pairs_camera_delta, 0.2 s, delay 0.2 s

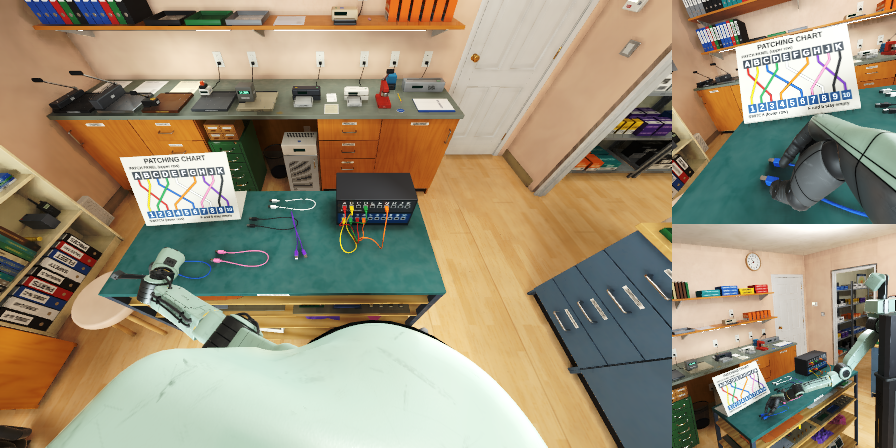R -675 160 857, -70 34 63, 17 -78 61, 11, tips 19 35 149, 21 77 150, 8 53 90, -13 48 80. Base. Head 30 52. Camera 1676, 0 -62 -79

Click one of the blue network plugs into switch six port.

position x=-16 y=+12 z=+23 rotation rx=+0.0 ry=+0.3 rz=+0.3 grip=+1 thumb thumb_x=+0 thumb_y=+0 thumb_z=+0 index index_x=+0 index_y=+0 index_z=+0 middle middle_x=+0 middle_y=+0 middle_z=-1 ring ring_x=+0 ring_y=+0 ring_z=+0 | base forward=+0 left=+0 turn_left=+0.0 | head pan=-0.1 tilt=+0.0
